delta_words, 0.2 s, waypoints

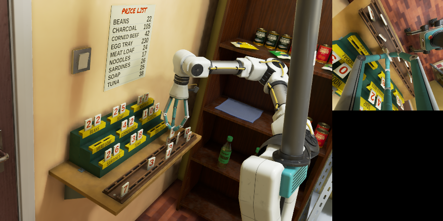R 132 609 1127, 2 100 -1, -1 -1 -100, 1, tips 0 -5 199, 9 6 199, -5 2 199. Base. Camera 711, 7 43 90, 99 -17 0

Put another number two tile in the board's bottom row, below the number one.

R left 81 up 11 away 36 tipnear 1 ccw 1 tipright 1 open 6t500513495i483490492m517491492 B500501500
